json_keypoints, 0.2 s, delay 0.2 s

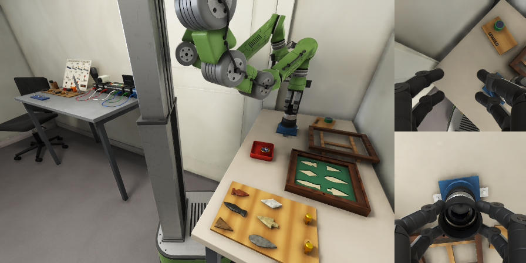R 495 105 124, -1 -1 -100, 55 83 -1, 39, tips 20 -27 145, 18 28 145, -18 29 146, -18 -29 146. L 497 268 241, 36 10 -93, 27 -96 0, 45, tips 18 31 146, 18 -31 146, -18 -31 147, -18 31 147. Base. Camera 78 -710 459, -5 87 -49, 100 3 -4
{"right": {"points": [496.1, 105.8, 244.0, 479.2, 80.0, 124.3, 511.7, 129.4, 123.7], "thumb": [19.8, -26.9, 145.2], "index": [18.4, 28.2, 145.2], "middle": [-18.4, 29.2, 145.6], "ring": [-18.4, -28.9, 145.6]}, "left": {"points": [454.4, 256.5, 352.7, 505.8, 236.9, 241.1, 488.4, 299.9, 241.2], "thumb": [18.4, 30.6, 146.3], "index": [18.4, -30.8, 146.3], "middle": [-18.4, -31.0, 146.7], "ring": [-18.4, 30.7, 146.7]}, "base": [0.0, 0.0, 0.000]}

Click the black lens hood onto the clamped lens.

{"right": {"points": [495.7, 105.2, 238.9, 483.2, 85.9, 119.1, 507.5, 122.8, 118.8], "thumb": [18.2, 5.2, 131.2], "index": [20.4, -16.8, 122.2], "middle": [-16.4, -17.8, 120.7], "ring": [-16.4, 17.1, 121.6]}, "left": {"points": [454.8, 256.9, 352.4, 506.1, 237.3, 240.9, 488.7, 300.3, 240.9], "index": [18.4, -30.9, 146.2], "middle": [-18.4, -30.1, 146.0], "ring": [-18.4, 29.7, 146.0]}, "base": [0.1, 0.0, 0.000]}
